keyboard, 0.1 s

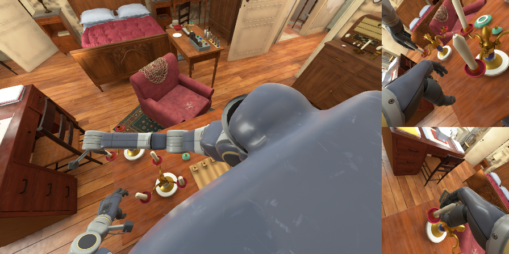R -452 624 246, 1 100 0, -89 1 46, 10, tips 15 34 124, 24 57 125, 5 59 125, -10 43 56, -22 42 51. L -298 667 16, 0 100 0, 25 0 -97, 65, tips 15 -6 124, 24 -87 126, 6 -87 125, -10 -40 66, -22 -39 60. Base. Head -45 57. Camera 871, 0 84 54, 100 0 0

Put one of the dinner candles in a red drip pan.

R> r2 x10 thumb -1 -8 5 index 1 4 2 middle 0 4 2
